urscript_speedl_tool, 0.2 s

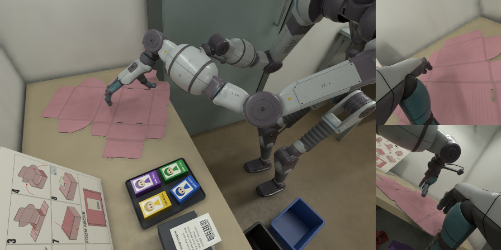R -13 613 876, -56 79 -25, -72 -61 -32, 94, tips 21 -5 153, 30 110 155, 6 110 154. L -197 613 697, -1 100 -1, 82 1 57, 119, tips 21 45 130, 30 -160 131, 6 -161 132. Base. Camera 1474, 5 75 66, 100 -7 0

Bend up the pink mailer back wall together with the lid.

speedl(in_tool([0.157, -0.111, 0.018, -0.79, -0.03, -0.02]), a=5) # right
rq_move(91) # right
set_thumb([0.001, 0.037, 0.002]) # right
set_index([0.000, -0.030, 0.000]) # right
set_middle([0.000, -0.031, 0.000]) # right
speedl(in_tool([0.000, 0.000, 0.000, 0.00, 0.00, 0.00]), a=5) # left
rq_move(0) # left
set_thumb([0.000, 0.000, 0.000]) # left
set_index([0.000, 0.000, 0.000]) # left
set_middle([0.000, 0.000, 0.000]) # left
set_base([0.000, 0.000, 0.00])
